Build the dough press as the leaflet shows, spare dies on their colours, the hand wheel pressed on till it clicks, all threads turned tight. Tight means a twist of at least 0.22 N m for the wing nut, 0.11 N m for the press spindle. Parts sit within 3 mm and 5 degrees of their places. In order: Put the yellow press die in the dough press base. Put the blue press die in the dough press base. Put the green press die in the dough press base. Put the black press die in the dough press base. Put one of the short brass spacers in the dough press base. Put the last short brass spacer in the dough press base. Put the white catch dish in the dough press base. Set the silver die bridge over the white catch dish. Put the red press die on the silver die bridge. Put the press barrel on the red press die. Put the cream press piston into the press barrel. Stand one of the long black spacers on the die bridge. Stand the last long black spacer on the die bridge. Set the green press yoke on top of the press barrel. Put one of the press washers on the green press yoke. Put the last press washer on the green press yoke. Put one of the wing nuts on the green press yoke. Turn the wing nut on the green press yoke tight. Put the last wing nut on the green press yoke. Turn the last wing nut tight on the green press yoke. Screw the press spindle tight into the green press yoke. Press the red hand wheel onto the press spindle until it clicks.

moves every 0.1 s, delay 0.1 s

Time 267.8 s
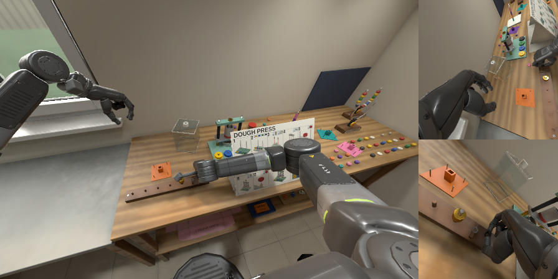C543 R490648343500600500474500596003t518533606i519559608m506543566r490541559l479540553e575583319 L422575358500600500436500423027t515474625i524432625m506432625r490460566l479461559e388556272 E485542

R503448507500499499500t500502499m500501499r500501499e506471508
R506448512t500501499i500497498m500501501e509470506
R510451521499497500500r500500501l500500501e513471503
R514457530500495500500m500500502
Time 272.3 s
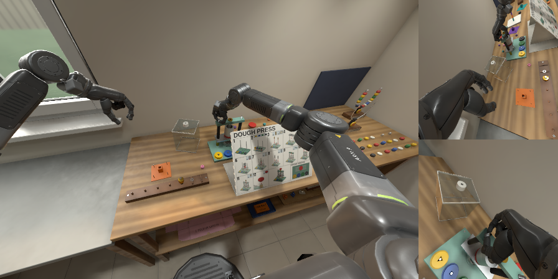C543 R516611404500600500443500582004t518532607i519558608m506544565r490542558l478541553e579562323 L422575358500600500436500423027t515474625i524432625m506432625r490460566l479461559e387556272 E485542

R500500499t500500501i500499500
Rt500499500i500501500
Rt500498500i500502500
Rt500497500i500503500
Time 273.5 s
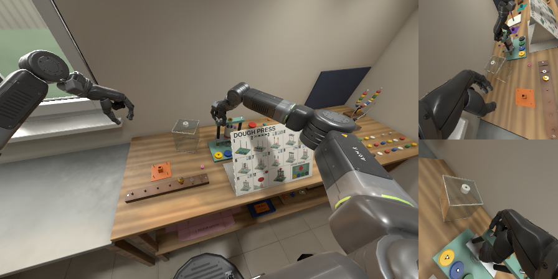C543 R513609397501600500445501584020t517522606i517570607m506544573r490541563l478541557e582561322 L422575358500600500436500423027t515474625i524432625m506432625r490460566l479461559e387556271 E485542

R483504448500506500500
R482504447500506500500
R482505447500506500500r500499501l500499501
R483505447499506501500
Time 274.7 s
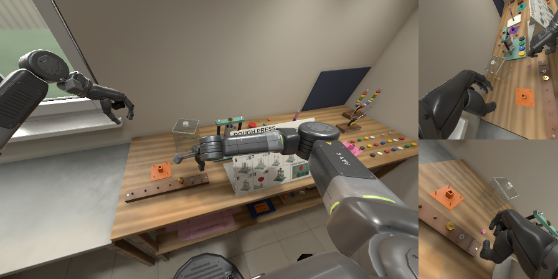C543 R490628343500600500464500593016t517526606i517569608m506544574r490540566l479539560e580570322 L422575358500600500436500423027t515474625i524432625m506432625r490460566l479461559e388556272 E485542

R480542490e476523499
R487534494e483518498
R494526497
R499513499
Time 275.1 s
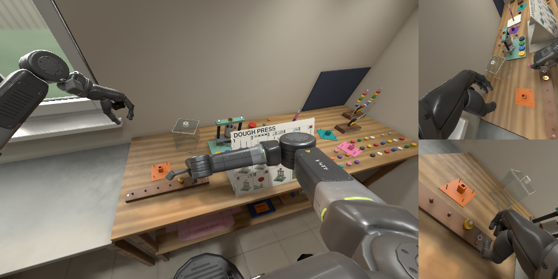C543 R483644340500600500464500593016t517526606i517569608m506544574r490540566l479539560e570580322 L422575358500600500436500423027t515474625i524432625m506432625r490460566l479461559e388556272 E485542

hold
R501499499
hold
hold
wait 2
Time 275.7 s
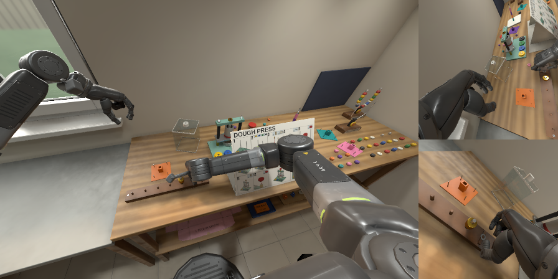C543 R483646340500600500464500593016t517526606i517569608m506544574r490540566l479539560e570582321 L422575358500600500436500423027t515474625i524432625m506432625r490460566l479461559e388556272 E485542

R502499500
hold
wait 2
R501505500t500501500i500499500
R500511500
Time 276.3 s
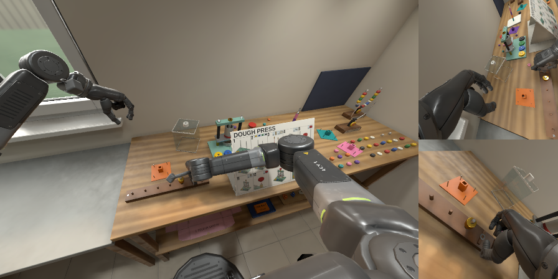C543 R483646340500600500464500593016t517526606i517569608m506544574r490540566l479539560e570582321 L422575358500600500436500423027t515474625i524432625m506432625r490460566l479461559e388556272 E485542

R500514499
R500512498
R501507498
R501502499
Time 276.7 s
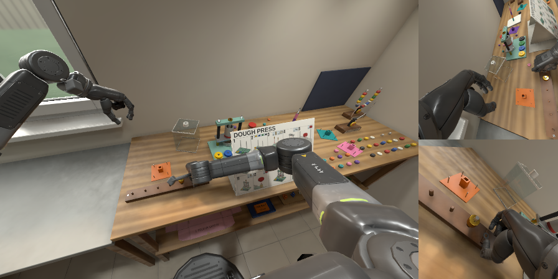C543 R483651340500600500464500593014t517526606i517568608m506544574r490540566l479539560e569584320 L422575358500600500436500423027t515474625i524432625m506432625r490460566l479461559e388556272 E485542

hold
hold
Rt501504500i501496501
R501500499500501500500
Ri501495500
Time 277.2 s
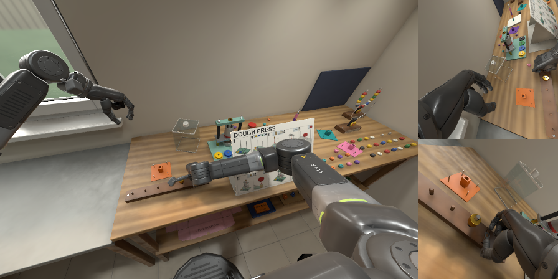C543 R483652340500600500464500593011t517528606i518566608m506544574r490540566l479539560e569585320 L422575358500600500436500423027t515474625i524432625m506432625r490460566l479461559e388556272 E485542

R501500499t500502500i500495500
Rt500502500i500495500
Rt500502500i500496500
Rt500503500i500495500
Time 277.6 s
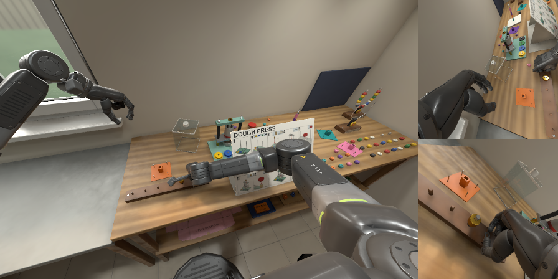C543 R483652340500600500465500594005t517532606i518560607m506544574r490540566l479539560e569585320 L422575358500600500436500423027t515474625i524432625m506432625r490460566l479461559e388556272 E485542

Rt500503500
Rt500501500i500500501
Rt500501499i500498499m500500499r500500499l500500499
Rt501503498i501497498m500500497r500500497l500500497
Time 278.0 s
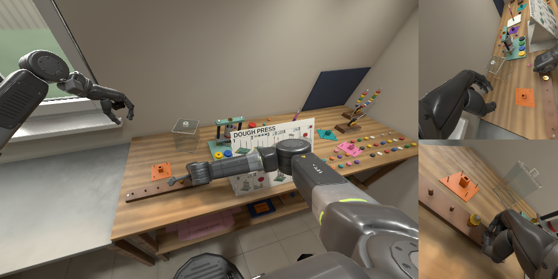C543 R483652341500600500465500594003t517533607i518558608m506544574r490540566l479539560e569585320 L422575358500600500436500423027t515474625i524432625m506432625r490460566l479461559e388556272 E485542

Rl501500497
Rt500504498i500496498m500500497r500500497
Rm500500497r500500497l501501497
Ri501496499m500500497
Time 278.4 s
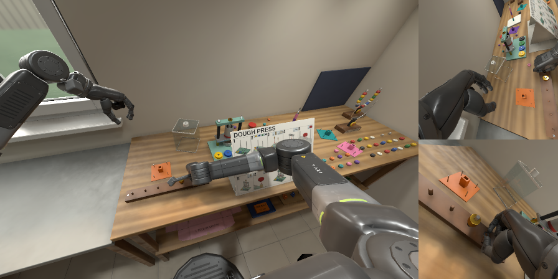C543 R483652340500600500465500594003t518533606i518558607m506544570r490540562l479539557e569585320 L422575358500600500436500423027t515474625i524432625m506432625r490460566l479461559e388556272 E485542

R501494499m500500497r500500497l500500498
R501483499m500500497r500501497l500501498
R500468500e501483506
R500454500t500503499m500501498e502475508
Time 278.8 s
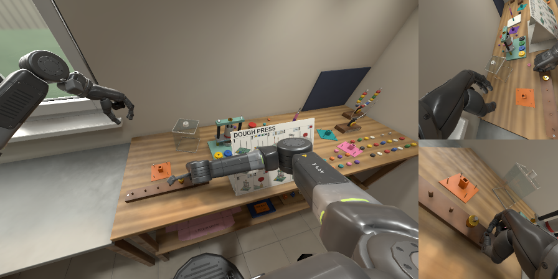C543 R483648340500600500465500594002t518533606i519558608m506544566r490541559l479540553e570584320 L422575358500600500436500423027t515474625i524432625m506432625r490460566l479461559e388556272 E485542

R500446500t500502499i500497498r500501500e502472508
R501442499m500500501r500501501l500500501e502471507
R501441499m500499502e501469507
R501441499m500499502r500500501
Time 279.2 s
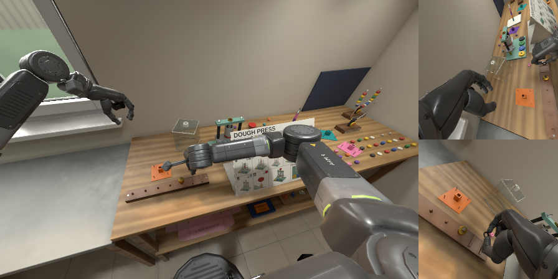C543 R483627340500600500465500594003t518533607i518558608m506544566r490542559l478541553e571573324 L422575358500600500436500423027t515474625i524432625m506432625r490460566l479461559e388556272 E485542

R502442501500499499500
R504442504
R510445511500499500500
R519450519500498500500e519472497
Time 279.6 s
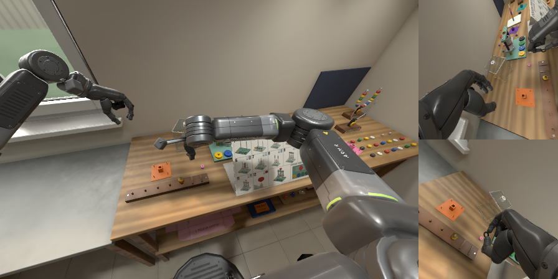C543 R484603342500600500464500593002t518533607i518558608m506544567r490541560l478541554e571561325 L422575358500600500436500423027t515474625i524432625m506432625r490460566l479461559e388556272 E485542

R528461528500497500500
R534474536500496500500
R538486540500496500500
R540494542500496500500
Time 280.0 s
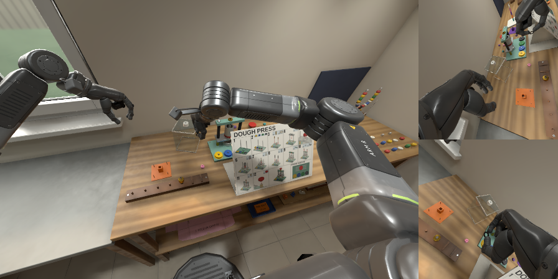C543 R495589354500600500460500592002t518533607i518558608m506544567r490541560l478541554e581553323 L422575358500600500436500423027t515474625i524432625m506432625r490460566l479461559e388556272 E485542

R540498541500496500500
R540500542500496500500
R539499542500496500500i501496498e519501490
R539499542501496500500t500503499e513500493
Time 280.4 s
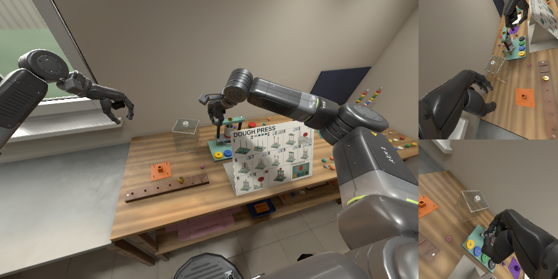C543 R510589371500600500455501589002t518533607i518558608m506544567r490541560l478541554e592554318 L422575358500600500436500423027t515474625i524432625m506432625r490460566l479461559e387556272 E485542

R539499542501496500500m500501499r500501499e509500495
R539501541500496500500t500504498m500501498l500500499e505503497
R539498541501496500500i500495498r500501498e500502500
R539499541501496500500e495502503
